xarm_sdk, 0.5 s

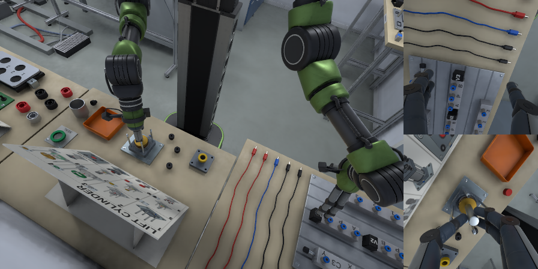R 474 -21 119, -15 -11 -98, -80 -58 19, 12, tips 0 -14 146, 12 14 147, -12 15 147. L 442 594 140, 0 0 -100, -100 0 0, 126, tips 0 75 145, 12 -74 147, -12 -74 147. Base. Camera 807 267 726, -56 -12 -82, -35 93 10
right.set_servo_cartesian([474.4, -20.5, 119.3, 169.2, 0.0, -54.1])
right.set_gripper_position(78)
right.move_thumb(0.0, -14.2, 145.6)
right.move_index(11.5, 13.8, 146.8)
right.move_middle(-11.5, 15.0, 146.9)
left.set_servo_cartesian([441.9, 593.7, 139.5, 179.9, -0.1, -90.0])
left.set_gripper_position(850)
left.move_thumb(0.0, 75.2, 145.4)
left.move_index(11.5, -74.1, 146.5)
left.move_middle(-11.5, -74.1, 146.5)
base.move(0.0, 0.0, 0.0)

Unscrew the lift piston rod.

right.set_servo_cartesian([471.7, -19.0, 115.3, 168.6, 0.1, -23.3])
right.set_gripper_position(0)
right.move_thumb(0.0, -0.7, 140.0)
right.move_index(11.5, 3.0, 142.3)
right.move_middle(-11.5, 3.1, 142.6)
left.set_servo_cartesian([442.0, 593.7, 139.4, 179.9, -0.1, -90.0])
base.move(0.2, 0.1, 0.0)
